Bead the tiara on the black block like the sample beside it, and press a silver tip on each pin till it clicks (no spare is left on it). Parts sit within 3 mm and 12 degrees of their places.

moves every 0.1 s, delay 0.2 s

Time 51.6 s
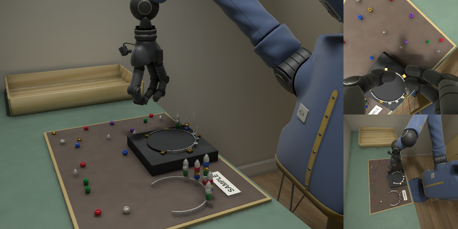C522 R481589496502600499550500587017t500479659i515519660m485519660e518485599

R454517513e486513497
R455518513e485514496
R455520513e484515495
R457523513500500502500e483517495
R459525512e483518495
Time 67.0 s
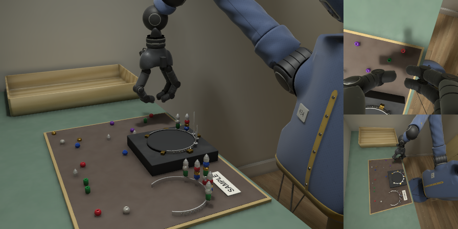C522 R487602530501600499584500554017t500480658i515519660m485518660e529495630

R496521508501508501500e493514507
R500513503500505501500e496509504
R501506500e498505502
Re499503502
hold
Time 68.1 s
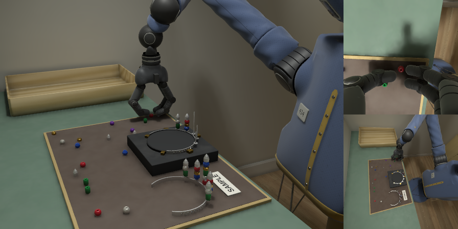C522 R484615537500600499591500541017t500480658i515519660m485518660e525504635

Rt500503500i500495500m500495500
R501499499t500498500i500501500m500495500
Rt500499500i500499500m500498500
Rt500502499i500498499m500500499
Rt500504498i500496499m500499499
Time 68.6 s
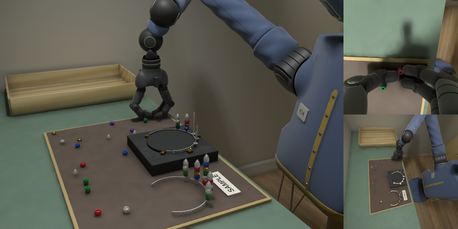C522 R484618537500600499591500541004t500485659i515513660m485511660e524505635

R501498499t500504498m500499499
R501490498t500504498i500496498m500498499
R503481495
R509471486
R515466477501498500500i500496499e506479484
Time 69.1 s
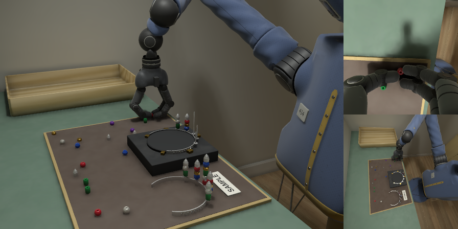C522 R484618537500600499591500541002t500486658i515513660m485509659e525505635

R519465469501497500500e505475478
R522468463500496500500e503476476
R523472461500496500500e500479475
R524476460500495499500e498481473
R525478459500495499500e498482472
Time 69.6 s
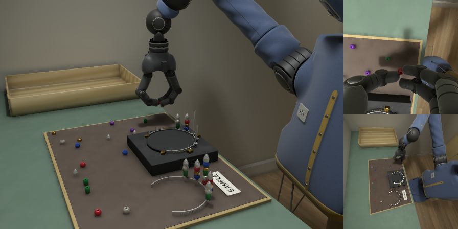C522 R491601524499600500590501544001t500486658i515513660m485507659e527493626

R525480458499496499500e498483472
R526481457499496499500e498485471
R526483457499496500500i500495498m500499500e497486469
R526486456499496500500e496487468
R526488457499496499500e496488467
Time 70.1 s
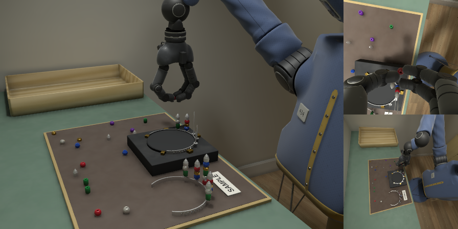C522 R503591505500600500586500550001t500486658i515513660m485507659e527482609

R523492461500496499500
R520496468500496499500
R513501478499497500500
R508504488
R504503495
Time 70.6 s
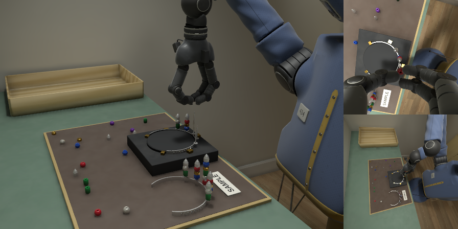C522 R516585482500600501582500557001t500486658i515513660m485507658e526475590

hold
R501499499
hold
R501500500
R500503500
R499506501
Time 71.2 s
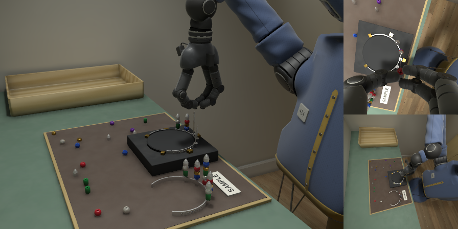C522 R518586479500600500581500558001t500486658i515513660m485507658e524475588

R499507501
R500507500
R501506499
R502506499
R502508500e497503500
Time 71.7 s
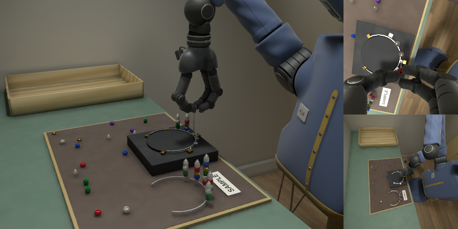C522 R517589479500600500581500558001t500486658i515513660m485507658e523477588

R501511500e495505500
R501517499e491508498
R501522499e487510497
R501524499e486511496
R501522499e486511496
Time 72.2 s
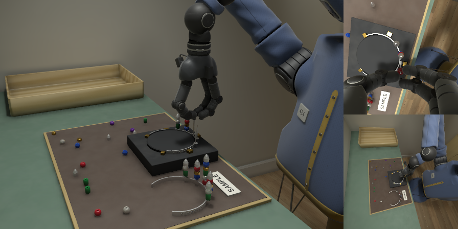C522 R517595479500600500581500558001t500486658i515513660m485507658e520479587

R501517499e489510498
R502511500e493507500
R501505500e496504501
Re498502502
R501499499
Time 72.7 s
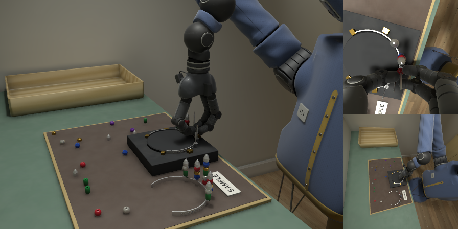C522 R517606479500600500581500558001t500486658i515513660m485507658e514483584

hold
Rt500503499i500496498
Rt500501500i500499500
R501500499t500499500i500501500m500501500
R501499499t500498500i500502500m500503500
R501497500t500496499i500503499m500504500
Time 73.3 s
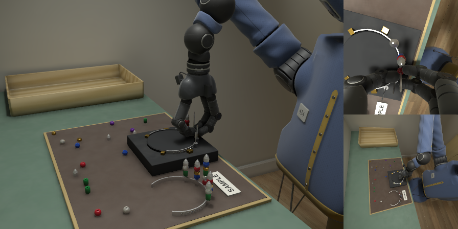C522 R517607479500600500581500558001t500486659i515513660m485507658e514483584

R501489500t500495500i500504500m500505500
R501479499t500495500i500505500m500509501
R501465499500499500500t500498500i500503500m500508501e517487510
R501454498t500499500m500506501e523482511
R500448496e525481507
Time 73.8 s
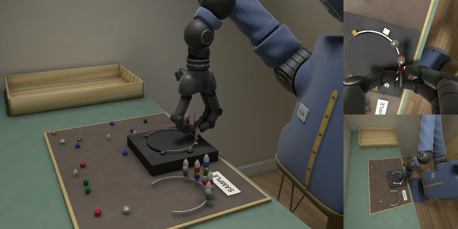C522 R517603480500600500581500558012t500480658i515518660m485513659e516482585

R497448492e523481500
R491453481e518482487
R485462470e511484473
R480477459e501490460
R477490454e494495454
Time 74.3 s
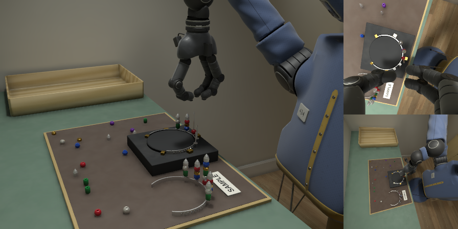C522 R516577476500600499581501559017t500479658i515519660m485519660e528472586

R476502452e488501452
R477509453e486505452
R477515454e484509453
R477519455e484512454
R478523456e483515455
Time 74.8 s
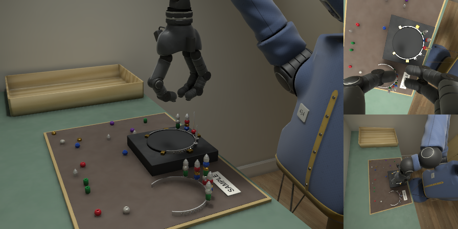C522 R504573453501600500581499559017t500479658i515519660m485519660e526469562

R479525457e483517456
R479527458499501501500e483519457
R480529459
R481531460
R481534461
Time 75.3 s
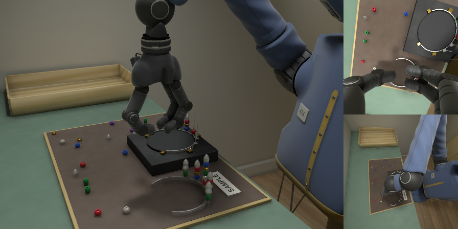C522 R492585431501600501581499558017t500479658i515519660m485519660e519476538

R482536463
R483538466
R487536473
R490533480
R495524488e493516486
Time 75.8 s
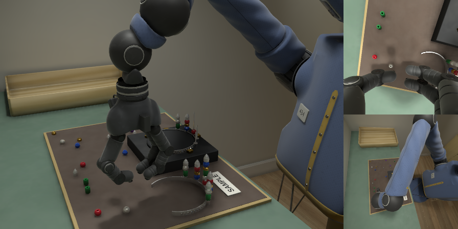C522 R481602411501600500581499558017t500479658i515519660m485519660e512489516

R498515494
R501506498
R501502500
hold
hold
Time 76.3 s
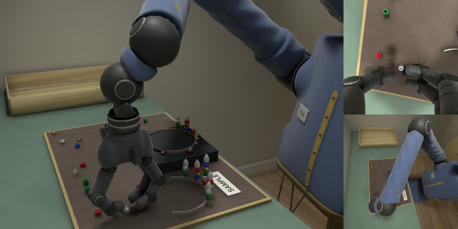C522 R478613405500600500581500558017t500479658i515519660m485519660e509496509

R501506500
R501511500t500505500i500496500m500496500
R501511500t500506500i500495500
R501506500i500495500m500495500
R501502500t500504500i500495500m500495500
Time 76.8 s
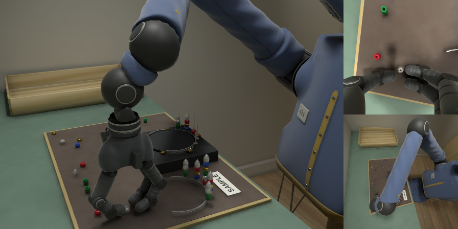C522 R478616405500600500581500558017t500480658i515519660m485519660e508497509

R501501499t500498500i500495500m500495500
Ri500501500m500495500
Ri500501500m500495500
Rt500501500i500499500m500501500
Rt500503499i500497499m500500499
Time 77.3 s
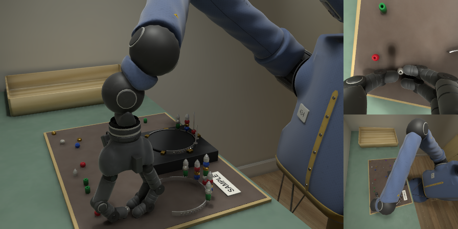C522 R478618405500600500581500558006t500483658i515514660m485510660e507498509

R501499500t500505499i500495499m500499499
R501492501
R503482505t500503499
R510471515t500503498i500495498m500498499
R516465527
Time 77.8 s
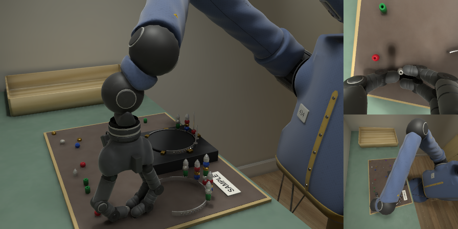C522 R478617405500600500581500558002t500486658i515513660m485508659e507498510

R520467536m500499500
R522471540e507477541
R523475542e508479543
R525476543
R525479544
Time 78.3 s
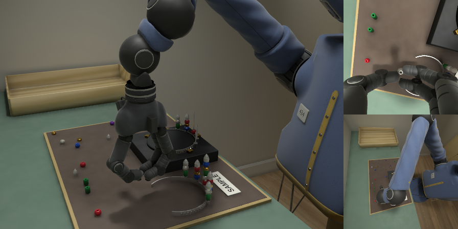C522 R486602420499600499581501558001t500486658i515513660m485507658e511486527

R525481545
R526483546
R526483546e511489546
R526485546e513490546
R527487546e513493547
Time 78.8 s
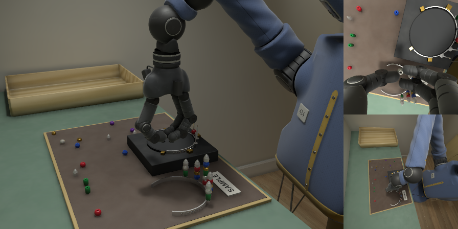C522 R499592443499600499581501558001t500486658i515513660m485507659e515478552

R527489547e512496547
R526490546e513497547
R524493541
R520497534
R513502522
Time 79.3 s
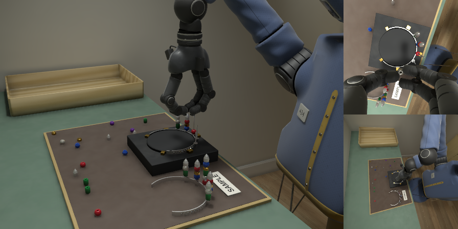C522 R511586466499600499581501558001t500486658i515513660m485507659e522474578

R508504512
R504503504
hold
hold
R501503501
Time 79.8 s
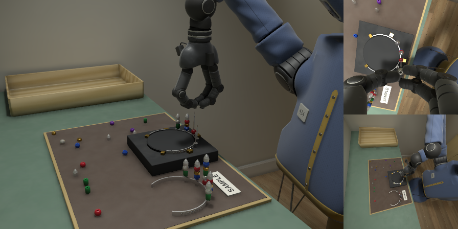C522 R518586479500600499581501558001t500486658i515513660m485507659e524476589

R500506502
R500507501
R500506500
R501506499
R501507499
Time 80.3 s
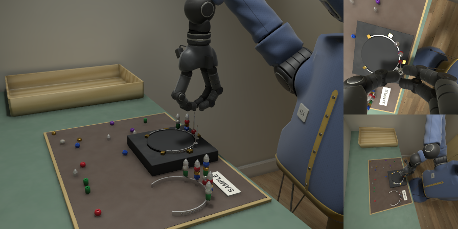C522 R517588480500600500581500558001t500486658i515513660m485507659e523477589

R501510499e496504499
R501514499
R501520499
R501525500
R501522500
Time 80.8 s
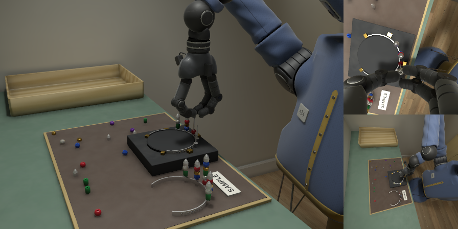C522 R517594480500600500581500558001t500486658i515513660m485507659e521478588

R501514500
R502506499
hold
hold
hold
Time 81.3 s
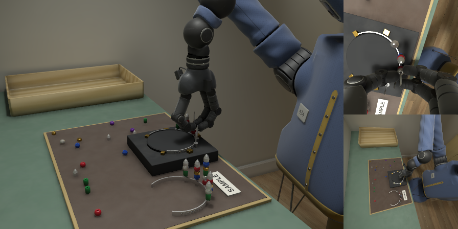C522 R517603480500600500581500558001t500486658i515513660m485507659e515483586

Rt500502500i500497499
R501500499t500499500i500499500
R501499499t500498500i500502500m500502500e501499501
R501496500t500497500i500503500m500503500e503497502
R501488500t500497499i500504499m500505500
R501479499t500495500i500505500m500509501
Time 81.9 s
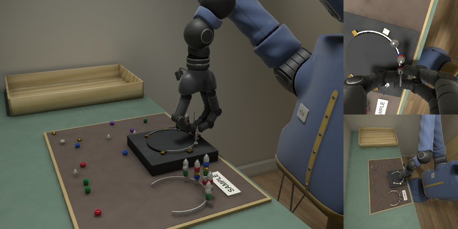C522 R517604480500600500581500558003t500485658i515513660m485507659e515483586

R501465499t500497500m500509501
R499454501i500502500e523483511
R494450508e527483516
R487454515e525488521
R478471527e518497527
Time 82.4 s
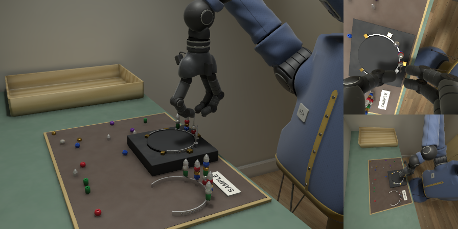C522 R517590480500600499581500558016t500480658i515519660m485517659e523477589

R470489536e510505530
R467505539e502512530
R468515539e497515528
R470523537e494518526
R471527536e492520525
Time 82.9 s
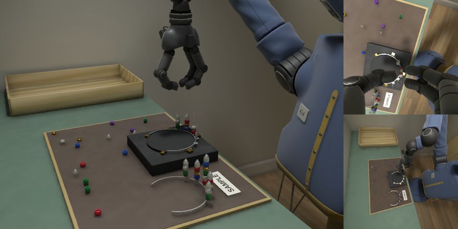C522 R506577493500600499581500558016t500480658i515519660m485518660e531477604

R472531534e491522523
R474534533e490523522
R476537531e488524520
R478539528e487525518
R483538521e487523514
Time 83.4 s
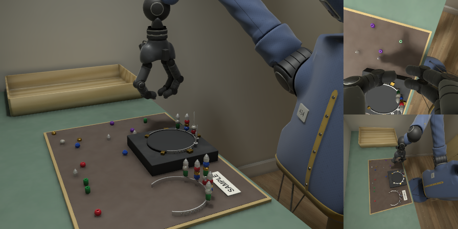C522 R489593514501600499581500558016t500480658i515519660m485518660e527487616

R488534515e488520510
R494524508e491514506
R498515503
R501507500
hold
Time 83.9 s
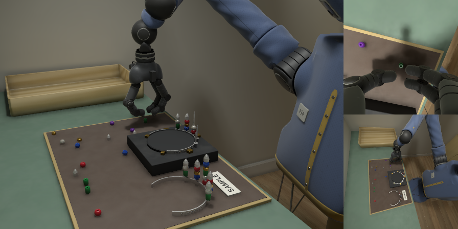C522 R480611524501600499581500558016t500480658i515519660m485519660e521497623

hold
hold
R500506500
R500513500t500505500i500496500m500496500
R501513499t500506500i500495500
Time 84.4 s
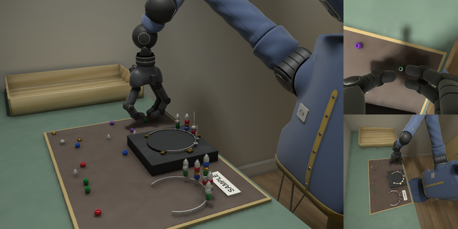C522 R480613525500600500581500558016t500480658i515519660m485519660e520498623

R501507499i500495500m500496500
R501502499t500504500i500495500m500496500
Ri500495500m500496500
Rt500498500i500501500m500496500
R501499499i500501500m500496501
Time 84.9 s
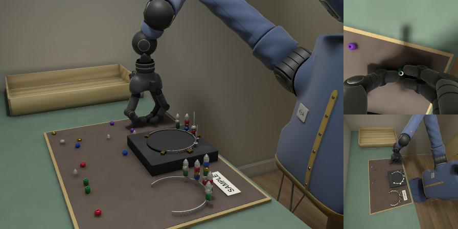C522 R480618525500600500581500558006t500486658i515514660m485514660e518500623

Rm500496501
Rt500501500i500499500m500501500
R501498499t500504499i500497499m500500499
R502490498t500505498i500496498m500499498
R504480496e507491499
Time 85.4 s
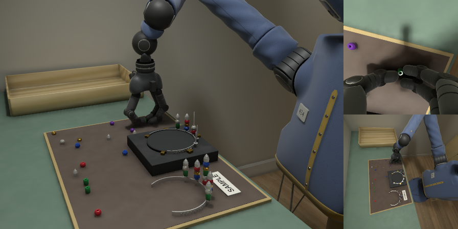C522 R480618525500600500581500558005t500484658i515514660m485509660e518500623

R511469488i500496498m500498499e510484494
R518463479e510480488
R525462471t500503499i500496499e509479483
R528466466e507479480
R530470463e505481477
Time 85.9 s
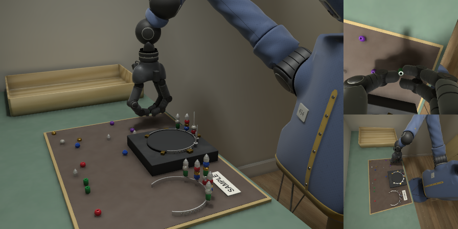C522 R484607520500600500581500558001t500487658i515513660m485508658e522494620

R532473462i500495498m500499500e503482476
R533476461e502484475
R533479460e502484474
R534482460e501486472
R534484460e499488472
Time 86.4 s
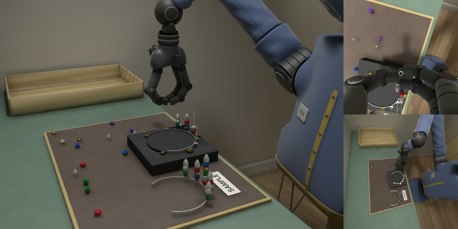C522 R499591501499600500581501558001t500487658i515512660m485507658e526482607

R531489463e497491473
R525494469e496495477
R517500479e495500485
R510504488
R504504495
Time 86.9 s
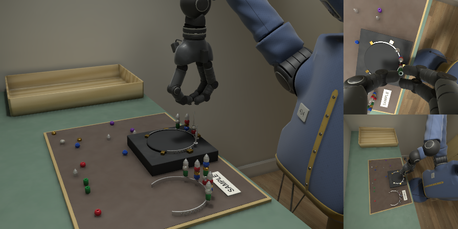C522 R515585482499600501581500558000t500487658i515512660m485507658e526475591

hold
hold
hold
R501503501
R500506502
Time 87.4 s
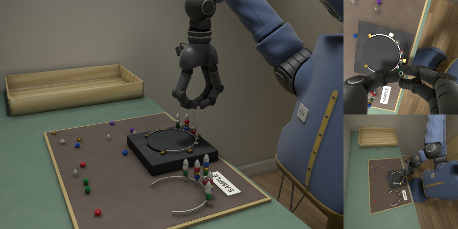C522 R518586479500600500581500558000t500487658i515512660m485507658e525475588

R500507501
R501506500
R502506499
R501506499
R501508499
